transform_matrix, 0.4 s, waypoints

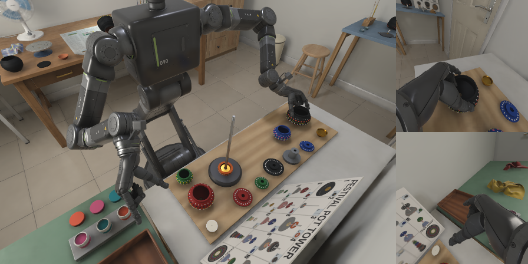R 476 -337 994, 69 28 -67, 38 -93 0, 68, tips 15 -9 124, 15 103 125, 6 44 74, -10 40 66, -21 39 59. L 435 468 856, 72 -13 -68, -18 -98 1, 62, tips 15 5 124, 15 -99 125, 6 -44 74, -10 -40 66, -22 -39 60. Base. Camera 741 -383 1515, -55 41 -73, 61 79 -1
right matrix: 0.618 0.376 0.691 0.476 0.251 -0.927 0.279 -0.337 0.745 0.001 -0.667 0.994; gripper: 0.068; thumb: 0.015 -0.009 0.124; index: 0.015 0.103 0.125; middle: 0.006 0.044 0.074; ring: -0.010 0.040 0.066; little: -0.021 0.039 0.059
left matrix: 0.670 -0.176 0.721 0.435 -0.114 -0.984 -0.134 0.468 0.734 0.007 -0.679 0.856; gripper: 0.062; thumb: 0.015 0.005 0.124; index: 0.015 -0.099 0.125; middle: 0.006 -0.044 0.074; ring: -0.010 -0.040 0.066; little: -0.022 -0.039 0.060
base: 0.000 0.000 0.000

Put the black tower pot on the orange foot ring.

right matrix: 0.619 0.376 0.690 0.476 0.251 -0.927 0.280 -0.337 0.745 0.000 -0.667 0.994; index: 0.015 0.102 0.125; ring: -0.010 0.040 0.067; little: -0.022 0.039 0.059
left matrix: 0.669 -0.176 0.722 0.436 -0.114 -0.984 -0.134 0.468 0.734 0.007 -0.679 0.857; index: 0.015 -0.100 0.125; little: -0.021 -0.039 0.060
